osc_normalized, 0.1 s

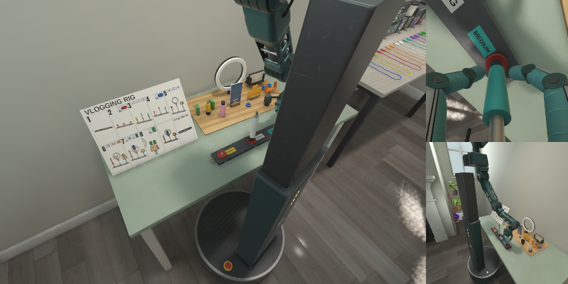R 98 -365 83, 0 0 -100, 21 -98 0, 38, tips 0 -28 152, 24 14 152, -23 14 152. Base. Camera -230 463 846, 46 -47 -76, -72 -70 0

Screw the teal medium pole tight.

[0.000, 0.000, 0.000, 0.001, -0.002, 0.315, 0.47, 0.000, 0.000, 0.000, 0.000, 0.000, 0.000, 0.000, 0.000, 0.000, 0.000, 0.000, 0.000]
